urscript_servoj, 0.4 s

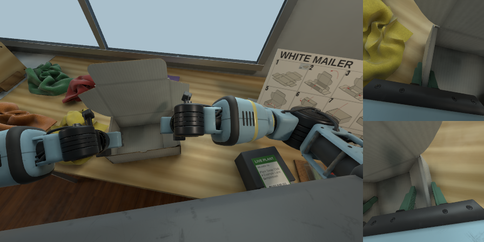R joints 89 23 -79 117 36 -90 89, 480 -22 837, 49 16 -86, 0 -98 -18, 39. L joints 97 51 -93 127 38 -78 83, 477 202 803, 50 0 -87, 0 -100 0, 9. Torso joints 389. Base. Camera 191 -12 1282, 58 -8 -81, -14 -99 0
servoj([1.5484, 0.4087, -1.3702, 2.0477, 0.6370, -1.5686, 1.5477]) # right
rq_move(165) # right
servoj([1.6929, 0.8914, -1.6225, 2.2134, 0.6609, -1.3547, 1.4489]) # left
rq_move(234) # left
set_torso([0.389])
set_base([0.000, 0.000, 0.0000])

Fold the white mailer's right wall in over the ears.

servoj([1.5630, 0.3583, -1.4543, 1.9847, 0.5881, -1.6657, 1.5128]) # right
rq_move(210) # right
servoj([1.6777, 0.8929, -1.6338, 2.2071, 0.6301, -1.3323, 1.4506]) # left
rq_move(255) # left
set_base([0.000, 0.000, 0.0002])
